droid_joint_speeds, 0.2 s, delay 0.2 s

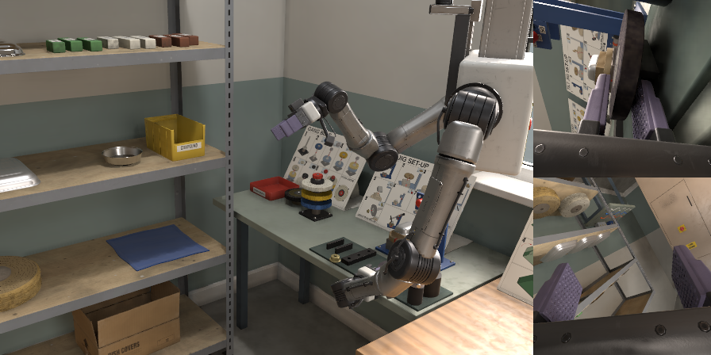R joints 49 -11 -47 99 20 -76 40, 525 205 503, 57 66 -49, -57 75 35, 94. L joints 9 17 -52 59 118 -82 -37, 236 26 31, -48 -88 0, 0 0 -100, 26. Torso joints 455. Base. Camera -45 1590 888, 38 -86 -33, -91 -41 2

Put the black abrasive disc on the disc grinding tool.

[0.00, 0.00, 0.00, 0.00, 0.00, 0.00, 0.00, 0.00, 0.00, 0.00, 0.00, 0.00, 0.00, 0.00, 0.00, 1.00, 0.000, 0.000, 0.000, 0.00]
